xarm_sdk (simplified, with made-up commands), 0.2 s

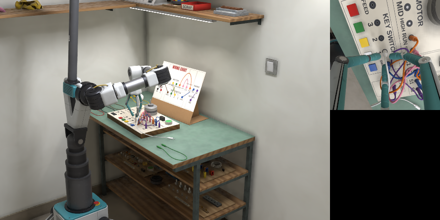R 452 11 910, 1 0 -100, 68 -73 0, 22, tips 0 -18 199, 15 9 200, -15 9 200. Base. Camera -1061 -2292 1935, 57 75 -34, 79 -61 0
arm.set_servo_cartesian([452.0, 11.4, 909.6, 179.8, -0.2, 42.9])
arm.set_gripper_position(107)
arm.move_thumb(0.0, -17.7, 199.4)
arm.move_index(15.1, 8.8, 199.6)
arm.move_middle(-15.0, 8.5, 199.6)
base.move(0.0, 0.0, 0.0)

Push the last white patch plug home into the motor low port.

arm.set_servo_cartesian([444.9, 7.7, 947.8, 179.8, -0.2, 42.9])
arm.set_gripper_position(111)
arm.move_thumb(0.0, -17.3, 199.6)
arm.move_index(15.6, 9.2, 199.8)
arm.move_middle(-14.8, 8.8, 199.6)
base.move(-0.1, 0.1, 0.0)
